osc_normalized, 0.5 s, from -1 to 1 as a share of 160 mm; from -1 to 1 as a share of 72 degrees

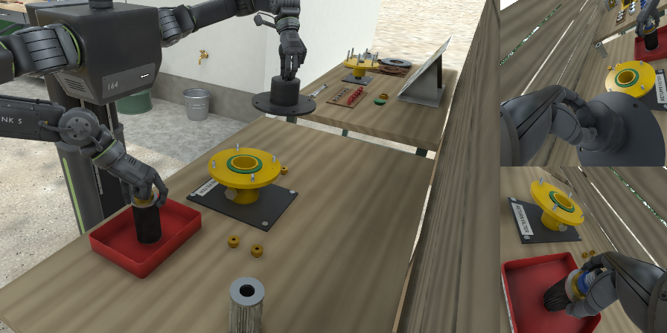R 416 -259 114, 0 0 -100, 86 50 0, 54, tips 13 5 105, 20 71 105, 5 71 105, -9 36 47, -18 35 43. L 507 222 292, 0 0 -100, -71 70 0, 27, tips 13 -19 104, 20 -58 105, 6 -58 105, -9 -36 47, -18 -35 43. Base. Camera 906 -682 572, -42 75 -51, 86 51 4

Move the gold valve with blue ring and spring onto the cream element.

[-0.009, 0.000, 0.135, 0.000, 0.000, 0.000, -0.34, 0.000, 0.010, 0.000, -0.006, -0.010, 0.000, 0.000, -0.010, 0.000, 0.001, -0.011, 0.055, -0.003, -0.014, 0.040, 0.000, 0.000, 0.000, 0.000, 0.000, 0.000, 0.70, 0.000, 0.000, 0.000, 0.000, 0.000, 0.000, 0.000, 0.000, 0.000, 0.000, 0.000, 0.000, 0.000, 0.000, 0.000, 0.000, 0.000, 0.000]
